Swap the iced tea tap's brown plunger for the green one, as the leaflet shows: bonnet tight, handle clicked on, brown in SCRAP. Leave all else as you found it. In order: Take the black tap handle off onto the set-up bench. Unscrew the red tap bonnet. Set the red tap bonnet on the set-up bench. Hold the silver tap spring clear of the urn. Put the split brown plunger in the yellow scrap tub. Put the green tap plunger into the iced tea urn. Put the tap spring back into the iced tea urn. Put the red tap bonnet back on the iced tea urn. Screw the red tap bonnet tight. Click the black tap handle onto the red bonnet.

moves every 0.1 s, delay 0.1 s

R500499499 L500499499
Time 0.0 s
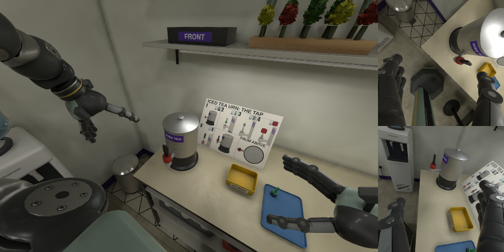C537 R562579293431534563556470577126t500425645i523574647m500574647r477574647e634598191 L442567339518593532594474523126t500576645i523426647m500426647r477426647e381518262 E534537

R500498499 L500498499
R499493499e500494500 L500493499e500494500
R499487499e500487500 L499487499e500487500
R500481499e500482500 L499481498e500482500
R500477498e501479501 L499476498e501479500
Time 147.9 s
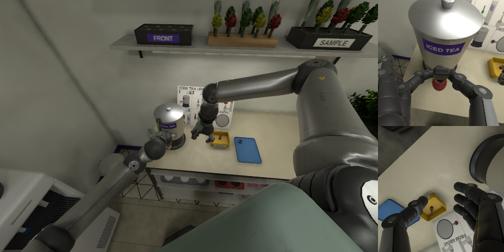C547 R523647366496599517420487559047t500467645i523531646m500531647r477530646e592547339 L473636363499560580600500502019t500519644i523414642m500482645r477421645e414621253 E475547

L500500499
L500501499499500500500
L500502500
L500504500499500500500
L500505500
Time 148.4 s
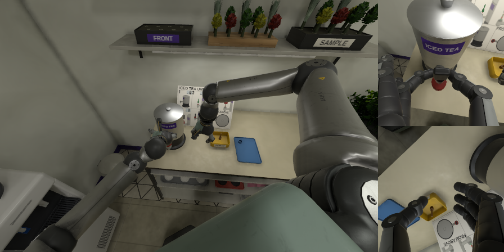C547 R523647366496599517420487559047t500467645i523531646m500531647r477530646e592547339 L474637364499561579600499502019t500519644i523414642m500482645r477421645e415621253 E475547

L500505499499500500500
L499504499
L499504499
L499504499
L500504498
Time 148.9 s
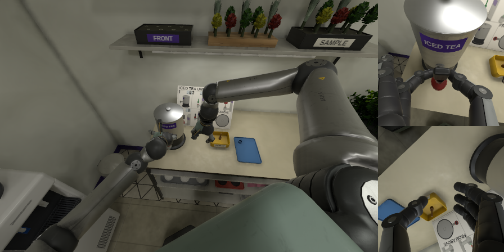C547 R523647366496599517420487559047t500467645i523531646m500531647r477530646e591547339 L474640364499562578600500502019t500519644i523414642m500482645r477421645e416621253 E475547

L500504498
L500504499
L499504499
L499504498
L500504498
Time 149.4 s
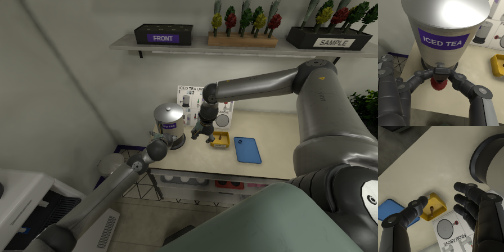C547 R523647366496599517420487559047t500467645i523531646m500531647r477530646e591547339 L474642364499562578600500502019t500519644i523414642m500482645r477421645e414621253 E475547

L500505498
L500507498e498497503
L500509498e498497503
L500511499499500501500e500499501
L500512498
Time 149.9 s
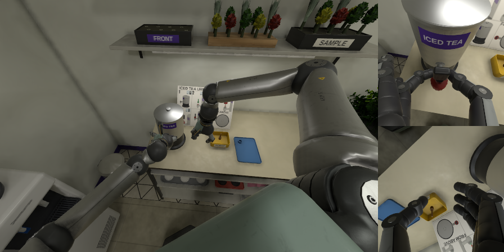C547 R523647366496598517420487559047t500467645i523531646m500531647r477530646e591547340 L474643365499561579600499502019t500519644i523414642m500482645r477421645e413620254 E475547

L499500499500500500500
L499499499499500500500
hold
hold
hold
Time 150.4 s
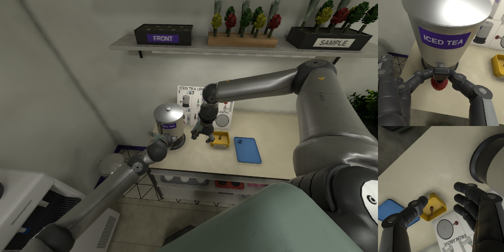C547 R523647366496599517420487559047t500467645i523531646m500531647r477530646e591547339 L473643364499562579600500502019t500519644i523414642m500482645r477421645e414620253 E475547

L500501499
L500500499
L500499499
L500497499
L500495499
L500493499500500500500
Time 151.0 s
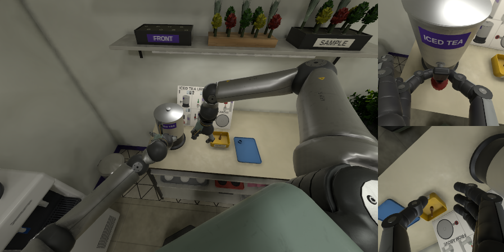C547 R523647366496599517420487559047t500467645i523531646m500531647r477530646e591547339 L474643364498562578600500502019t500519644i523414642m500482645r477421645e414621253 E475547

hold
L500499498
hold
hold
hold
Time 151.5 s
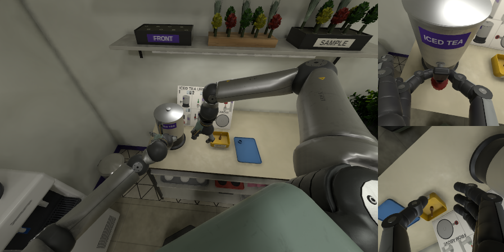C547 R523647366496599517420487559047t500467645i523531646m500531647r477530646e592547339 L474643364498562578600500502019t500519644i523414642m500482645r477421645e414621253 E475547

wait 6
Lt500484493m500525489
Lt500497499m500505499
Lt500501500m500500501
Lm500500499
Lt500501499m500500499
L499500499t500501500m500500499
Lt500504500m500497500
Lt500509500i500492495m500492500r500489494
Lt500510501i500488491m500492501r500486492
Lt500506501i500489492r500484490
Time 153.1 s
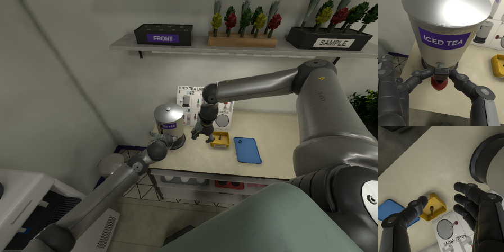C547 R523647366496599517420487559047t500467645i523531646m500531647r477530646e591547339 L474643364498562578600500502033t500526644i523410640m500475646r477417642e414621253 E475547

Li500493494r500487491
Lr500490493
L500497497r500493494
L500492492
L500485487r500499499
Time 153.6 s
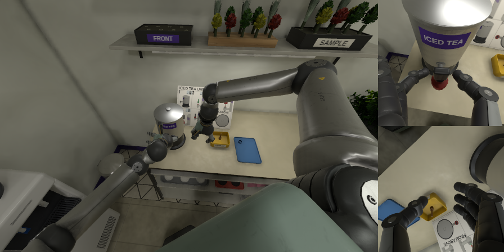C547 R523647366496599517420487559047t500467645i523531646m500531647r477530646e591547339 L474642364498562578600500502041t500530645i523405636m500471647r477399631e414621253 E475547

L499479481r500496496
L499475477r500496496
L500474476i500495496
L499474476r500496496
L499473476r500496496
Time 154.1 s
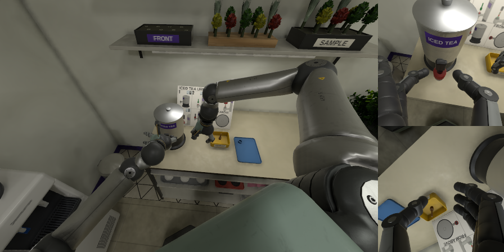C547 R523647366496599517420487559047t500467645i523531646m500531647r477530646e592547339 L474630353499562578600500502041t500530645i523404635m500471647r477401632e416625247 E475547

L500475478i500496497r500496496
L500480483i500496496
L499487488i500496496
hold
Lr500496496
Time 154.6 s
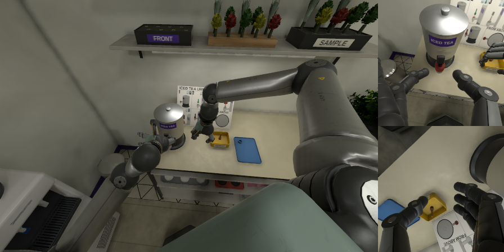C547 R523647366496599517420487559047t500467645i523531646m500531647r477530646e591547339 L474620344499562578600500502041t500530645i523399630m500471647r477401633e421629243 E475547

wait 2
Lr500496496
hold
L499498498
Lr500496496
L500499498
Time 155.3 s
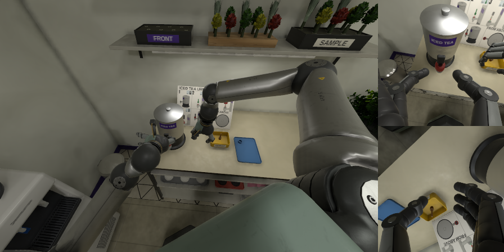C547 R523647366496599517420487559047t500467645i523531646m500531647r477530646e591547339 L474620344498562578600500502041t500530645i523398629m500471647r477402633e421629243 E475547

hold
hold
Lr500496496
hold
hold
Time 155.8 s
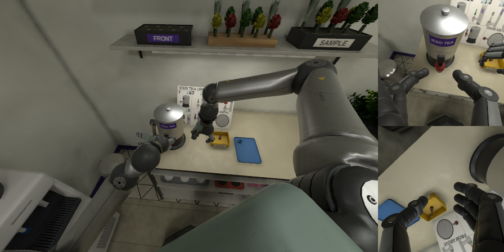C547 R523647366496599517420487559047t500467645i523531646m500531647r477530646e591547339 L474620344498562578600500502041t500530645i523398629m500471647r477402633e421629243 E475547

hold
Lr500496496
